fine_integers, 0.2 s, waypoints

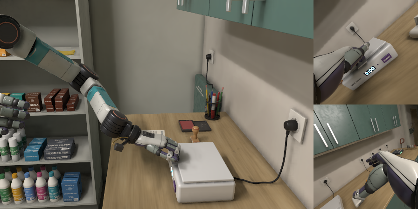R 462 36 402, 39 83 -39, 91 -30 27, 93, tips 15 -10 122, 21 103 119, 4 105 123, -13 105 119, -28 101 98. L 474 463 71, 27 22 -94, -72 -60 -35, 0, tips 64 -96 80, 23 -88 109, 5 -93 115, -13 -87 111, -33 -76 96. Camera 971 -171 592, -60 72 -35, 76 64 0
46210,3646,40188,-17366,-15108,-13917,9310,1483,-972,12204,2128,10338,11906,394,10506,12291,-1256,10535,11947,-2837,10149,9843,47420,46324,7065,-25444,11888,-2183,0,6384,-9578,8014,2300,-8839,10935,468,-9331,11547,-1331,-8732,11114,-3321,-7648,9595

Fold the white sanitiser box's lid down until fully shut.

46259,3688,40171,-17364,-15112,-13907,9310,1481,-970,12204,2128,10337,11907,393,10506,12291,-1256,10535,11947,-2838,10148,9843,47224,46274,8465,-25519,11926,-2142,0,6393,-9571,8016,2280,-8879,10908,484,-9306,11549,-1326,-8716,11113,-3323,-7645,9599
